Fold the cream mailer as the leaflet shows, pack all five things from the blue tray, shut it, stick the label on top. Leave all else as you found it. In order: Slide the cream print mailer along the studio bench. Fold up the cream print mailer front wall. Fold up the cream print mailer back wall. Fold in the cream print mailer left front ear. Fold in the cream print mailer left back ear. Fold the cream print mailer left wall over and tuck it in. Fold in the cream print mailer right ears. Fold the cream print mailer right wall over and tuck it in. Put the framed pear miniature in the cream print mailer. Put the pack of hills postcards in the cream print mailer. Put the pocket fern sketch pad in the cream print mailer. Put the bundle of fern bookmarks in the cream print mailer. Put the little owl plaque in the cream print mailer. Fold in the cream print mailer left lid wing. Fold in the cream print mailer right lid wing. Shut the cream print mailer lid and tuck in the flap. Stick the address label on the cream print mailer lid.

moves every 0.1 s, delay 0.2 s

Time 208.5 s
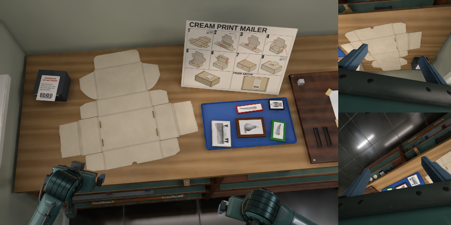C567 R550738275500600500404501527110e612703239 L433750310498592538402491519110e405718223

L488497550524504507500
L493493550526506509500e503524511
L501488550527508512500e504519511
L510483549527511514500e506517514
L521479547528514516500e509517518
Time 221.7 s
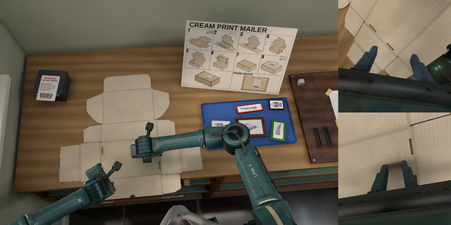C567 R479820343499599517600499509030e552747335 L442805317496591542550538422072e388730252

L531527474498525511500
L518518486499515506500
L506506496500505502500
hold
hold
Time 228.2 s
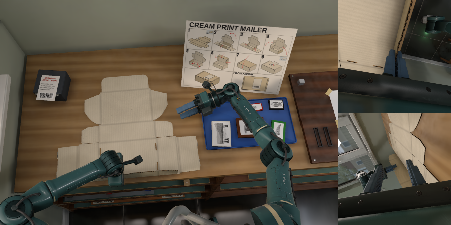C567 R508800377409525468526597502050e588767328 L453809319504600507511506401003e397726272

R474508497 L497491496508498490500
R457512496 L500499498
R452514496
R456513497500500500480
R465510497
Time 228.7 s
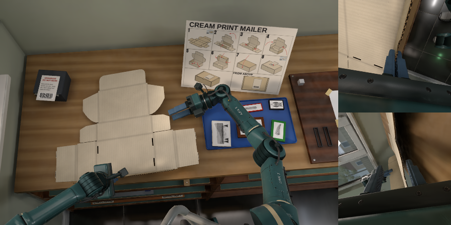C567 R498802376409525468526597503050e580768328 L450803317520593530516527405003e387728251

R476506498500500500460
R490503499500501500464
R497501500
hold
hold
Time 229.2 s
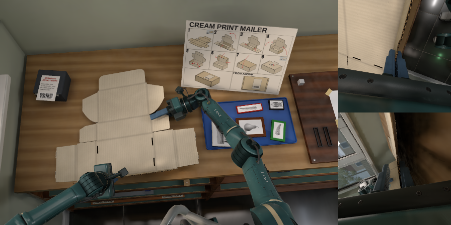C567 R482807374409525468526597502018e564768329 L450803317520593530517527405003e387728251

hold
hold
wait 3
L501502499499500498522
hold
hold
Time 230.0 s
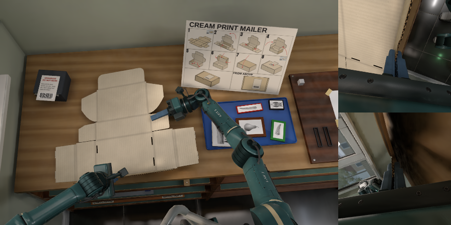C567 R482807374408525468526597502002e565768329 L450803317520593531517527405003e387728251

hold
hold
hold
R502498500506498500500 L503501499502500500500
R506493499520495502500 L508502498506499501500
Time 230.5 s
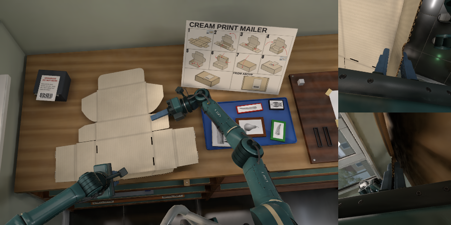C567 R482807374408525468526597502002e565768329 L451803316521593530517527405025e387728251

R513489498531492504500 L512503498509497502500
R523490496533491504500 L513506498511497502500
R530492496530491504500 L512508498510498503500
R535496496524492504500 L511508499
R536498496520493503500 L511507501502500502500e506504516
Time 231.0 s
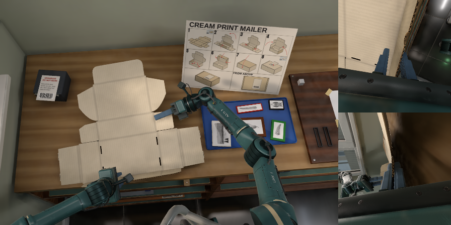C567 R487803374409532472519589541002e578769328 L455805316518589541519538409025e388732252

R537501496519493503500 L509508502500500503500
R536504495520493503500 L507508501500500504500
R534506494523493505500 L505508501500500506500
R529510491527493507500 L501508501499500508500
R521517488531494511500 L491508500499500511500
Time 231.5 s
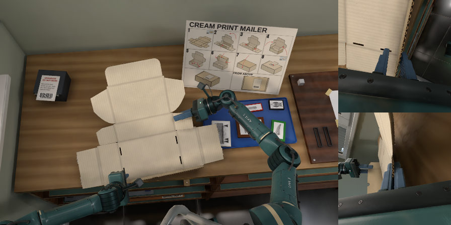C567 R506801372408532478506568573002e597771323 L461810315513588545517543411025e390735259

R513519486534496512500 L485507499499500512500
R507514484536498509500 L485505498499500509500
R504507486532499505500 L489502498
R502507491518499500500 L495501499500500502500
R502509497505500497500 L499501501
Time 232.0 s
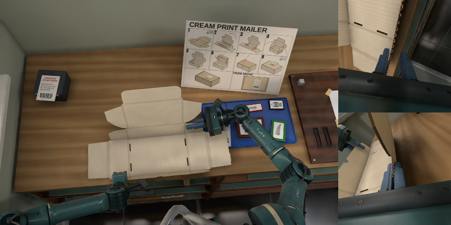C567 R516807366404525487491516598002e607778310 L456813315497590543510543410025e393736265

hold
hold
hold
hold
hold
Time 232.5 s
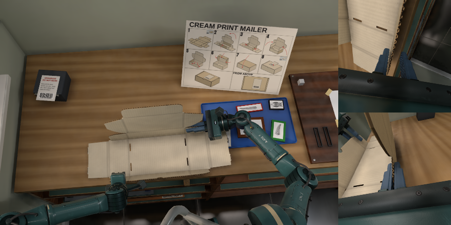C567 R516807364404526491490499600002e610779308 L455814315496590543509544410025e393736265

L501500500
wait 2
L494499502499500500476
L488499504
L490499503
R502508501499500497514
R502508501499500497512
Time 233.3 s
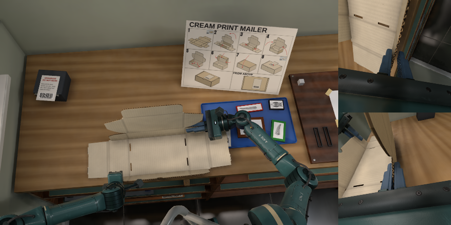C567 R516807364404526491490499600002e610779308 L452813316496590543509543410009e392735263

hold
hold
R497500499500500500500
R492499500500500503500
R487498500499500506500
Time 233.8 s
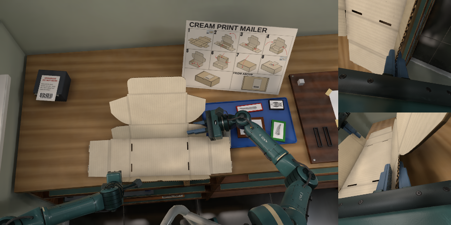C567 R517809364405528491490500600014e610779308 L452813316496590543509543410002e391735262

R489498499
hold
hold
R497501499500499501486
hold
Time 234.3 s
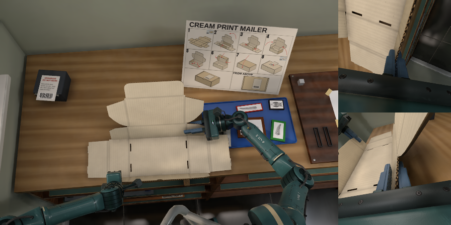C567 R514808364403523491491500600014e608781308 L451813315495590543509543410002e392735262

hold
R500500501500501500500
R502500502500501499500
R502502502501501497500
R502503502502501495500
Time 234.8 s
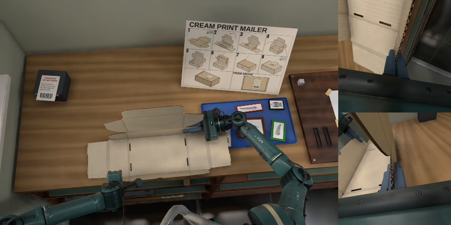C567 R513808363403523490490501599002e607781308 L452813316495590543509544410002e392735262

R502503502501501495500
hold
hold
L500499506499517510500e504489511
L501495512498535518500e508480518
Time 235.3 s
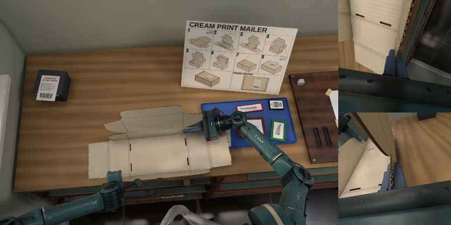C567 R513809363404525490490501600002e607781308 L452813316497590544509544411002e391735261

L503494515498541521500e510479519
Re504493504 L505495514499541522500
L508495513500541522500e510489517
L510496511500541522500e509493515
L512497509499541522500e511496516
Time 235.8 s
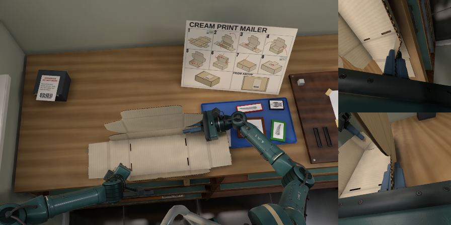C567 R513809363404525490490501600002e608780308 L454810323497589545441535427002e395726269

L513498508499541522500
L515499505500541522500e513494517
L515500503500541522500e513494516
L515501500500541522500e513496515
L515503497499540522500e514499515
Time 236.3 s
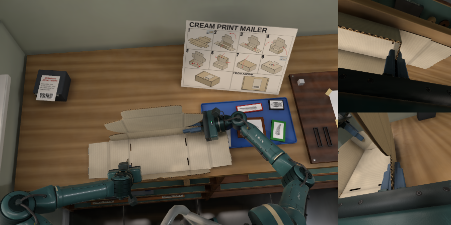C567 R513809363404525490490501600002e608780309 L462808326500588547400503494002e401723277

L514504494499540522500e512501513
L512504493500538521500e510500511
L507503495500523514500e509500509
L501501499499504504500e503503503
L493499504499482493500e492513493
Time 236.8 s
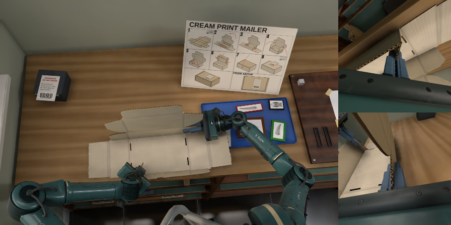C567 R513809364404525491491501600002e608780309 L470809324503588547427469561002e406722283

L487497507500465485500
L483498506500457481500
L481499504500456481514
L482500501500459482500
L483500500500462483517
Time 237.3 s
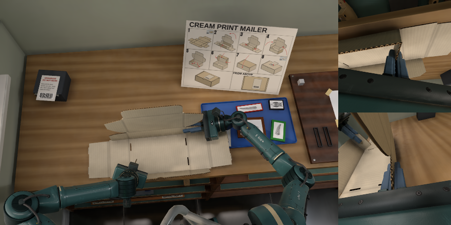C567 R513809364404525491491501600002e608780309 L465808327501588547402491519002e401729278

L485499503500469486500
L485496508501477489504
L481492517501483492500
L476491524498485492500
L475501523489481482500
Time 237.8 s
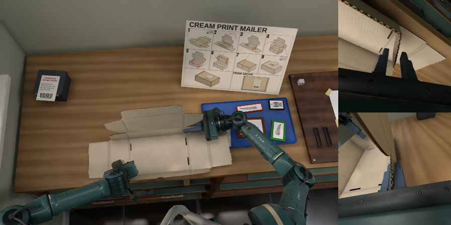C567 R513809364404525491491501600002e608780309 L456807329497589546410518461026e395736269

L477512518481475471500
L479514516478473467500
L481510517478473467500
L483505518478474467500
L484502519478475467500
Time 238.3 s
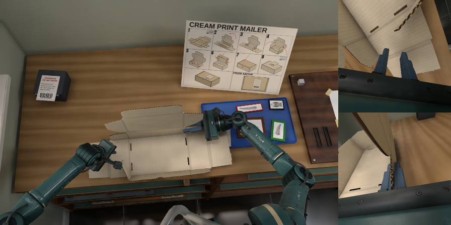C567 R513809364404525491491501600002e608780309 L443809340524594524448533421026e393737265

L487500519478476466500
L490499520480478466500
L497499521484481467500
L506501521488485469500
L523504516494490477500
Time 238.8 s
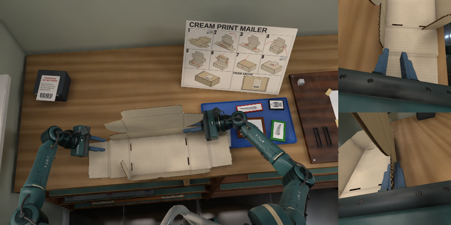C567 R513809364404525491491501600002e608780309 L435810351572569511505511401026e400749272

L538506510498495485474
L529504505500498492500
hold
L501501500
hold
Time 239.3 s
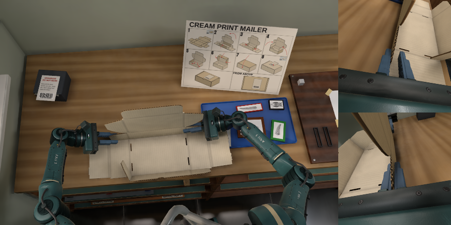C567 R513809364404525491490501600002e608780309 L447811357589543517519500402013e411761279

hold
L500501500499499501500
L501501497499492501500
L503502494500483501500
L504502491500479500500e468496458
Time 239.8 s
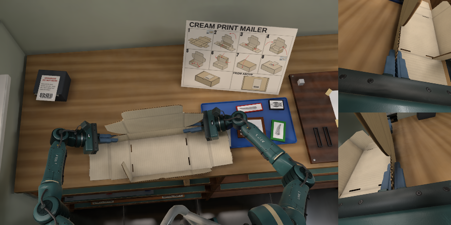C567 R513809364404525490490501600002e608780309 L447811357588543518520499402002e410761279

R499501500501500497500 L506502490499475500500
L507502490498471500500
L509501490499470500500
L510501490499472500522
L509500493499483500500
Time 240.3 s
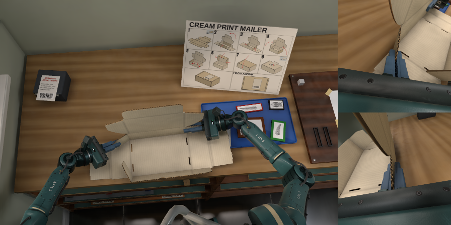C567 R513809364404526490490501599002e608779309 L449811353571544556563498422002e395758257

L506499496500495500529
L505500497
L506500494500502500509
L513499489502512498500
L519499484504523497500
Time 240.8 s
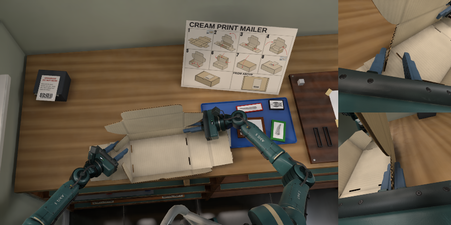C567 R513809364404526490490501599002e608779309 L453811349558544568577497437038e392755251

L520500487505528495503
L519500493505529493500
L519501499505529491500e522517533
L519502505504528491500e530515544
L519501512503524491500
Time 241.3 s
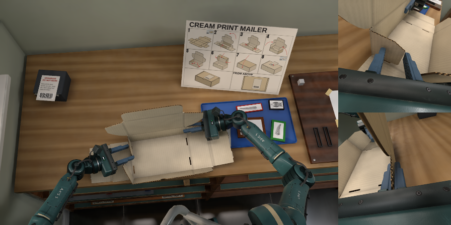C567 R513809364404526489489501599003e608779309 L462811344586533540543498410040e396764253

L519501515502519493500
L513500511501511496500
hold
hold
hold
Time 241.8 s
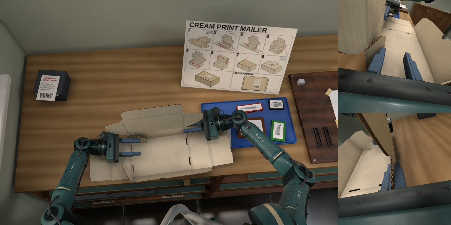C567 R513809364404526490490501599002e608779309 L470811349598520509510500400040e414770275

hold
L476500499500500503500
L453500497499500506503
L444499494499499507500
L448498489499500506513
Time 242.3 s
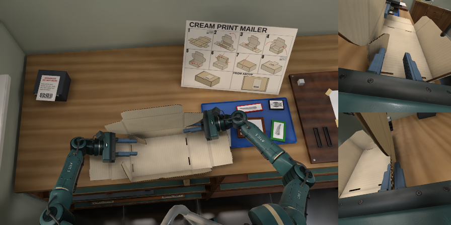C567 R513809364404526490490501599002e608779309 L463811348597523509510500400041e413769275

L453498485499500504500
L460499481500500504518
L472499480500500503500
L484499483
L494500490500500501500
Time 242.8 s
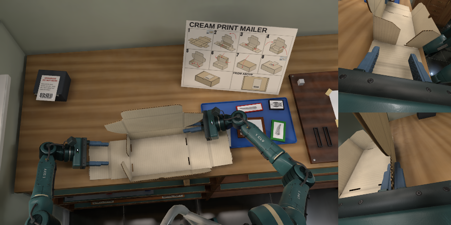C567 R513809364404526490490501599002e608779309 L438810340594532510510500401069e404764269

hold
L500500500
L500500500
L499499499500500500515
L497498492
L495496485499499502527
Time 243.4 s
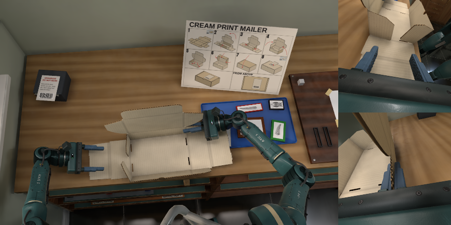C567 R513809364404526490490501599002e608779309 L435810336594534510510500401070e401762264

L490495481499499503500e484488478
L486496479500499505521
L479498476499500508500
L471501473498500511500
R500499502496500501500 L467513477499500513500
